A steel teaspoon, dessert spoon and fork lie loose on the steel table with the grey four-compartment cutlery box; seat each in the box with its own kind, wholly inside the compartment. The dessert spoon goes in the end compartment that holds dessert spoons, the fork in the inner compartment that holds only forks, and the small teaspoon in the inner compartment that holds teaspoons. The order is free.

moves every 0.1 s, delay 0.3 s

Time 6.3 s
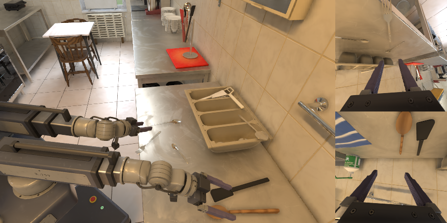C541 R552648311588545489513500599080e471620322 L477656402548558566419500559042e422620365

R499526501e500524500 L499527501e500524500
R499526501e500525500 L499526501e500525500
R499525501e500525500 L499526501e500525500
R500523501e499525500 L499523501e499525499
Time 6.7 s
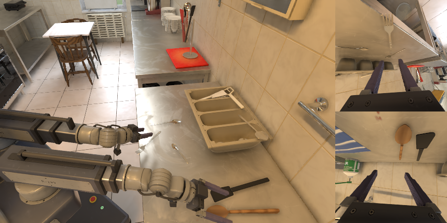C541 R552658311588545489513500599080e471630322 L477666402548558565419500559042e423630365

R499519501e498524500 L499519501e499524498
R499514501e499518500 L500514500e499518499
R499508501e499511500 L500509500e500511499
hold
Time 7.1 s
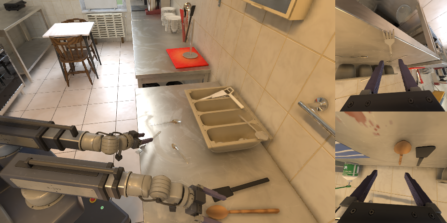C541 R551667311589545489513500599080e471640322 L477675402548558566419500559042e422640365

L499501501
hold
hold
L499504502498501501500
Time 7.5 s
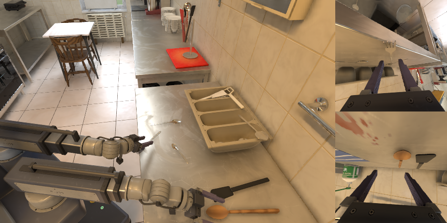C541 R552672311589544488513500599080e471645322 L477680402549557566419500559042e422645364

L498509502495501503500
L497512501494501504500
L496510499495501504492
L496508498496501503500
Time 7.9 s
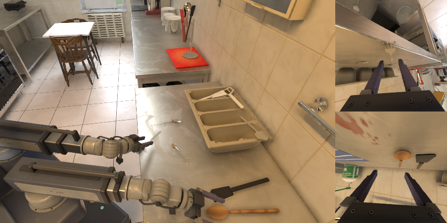C541 R552672311589544488513500599080e471645322 L477681402548559565420500560042e422645365

L497506498497500502500
L497504498498500502500
L497505497498500502500
L497505498498500501463
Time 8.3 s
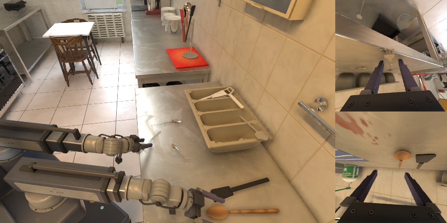C541 R551672311589544488513500599080e471645322 L476685401546565561421500561042e422645367

hold
R500500501
hold
hold
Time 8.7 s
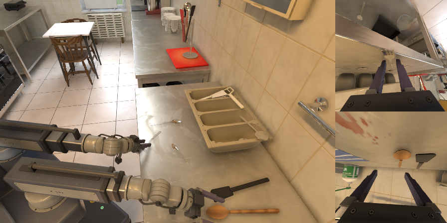C541 R551672311589544489513500599080e471644322 L476685401546565560421500561029e422644367

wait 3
R500498501 L501503499
R500493501e500494500 L501498499e503494501
R500486501e500487500 L501491499e503487501
R500477501e500480500 L501480500e502480500
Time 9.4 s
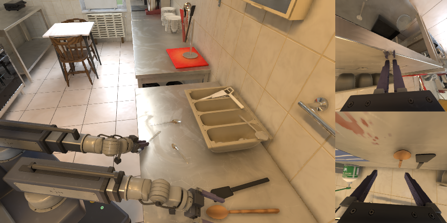C541 R551672311589544488513500599080e471645322 L475685401546565561420500561009e422645367

R499470501e499476500 L500471501e500476499
R499467501e498474500 L499467501e499474498
R499468501e499475500 L499468500e499475498
R500469501e499475500 L499470500e499475498
